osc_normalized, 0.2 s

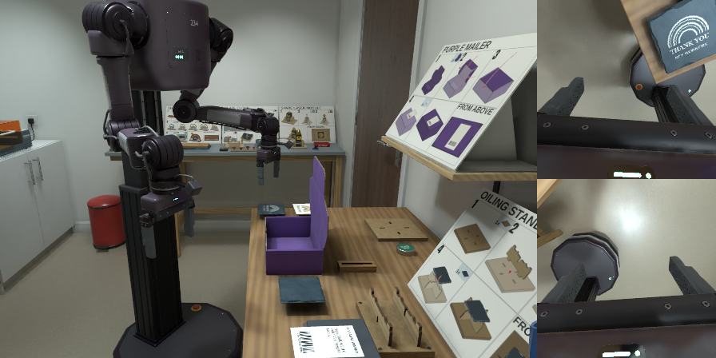R 379 -361 151, 0 0 -100, 0 -100 0, 110. L 245 306 112, 0 0 -100, 0 -100 0, 110. Base. Camera 954 -901 524, -49 83 -28, 86 51 0

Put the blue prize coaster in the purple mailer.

[0.000, 0.000, 0.000, 0.000, 0.000, 0.000, -1.00, 0.000, 0.000, 0.000, 0.000, 0.000, 0.000, -1.00, 0.241, -0.298, 0.166]
